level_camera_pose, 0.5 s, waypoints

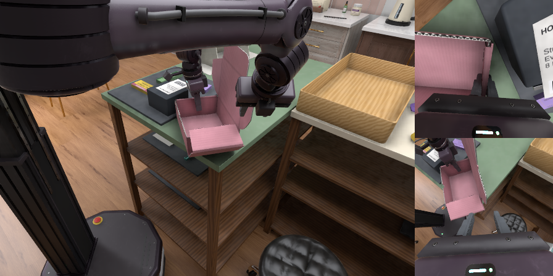R 116 326 529, -3 82 57, 100 2 2, 45. L -28 498 836, 14 99 -1, -24 4 97, 9. Base. Camera 544, 1 61 79, 100 -1 0
R529582382497582557600502502045 L493624459514599499476504597009 B500500500

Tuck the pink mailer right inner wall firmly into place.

R523588377497577564587534463051 L503624465514599499489503599000
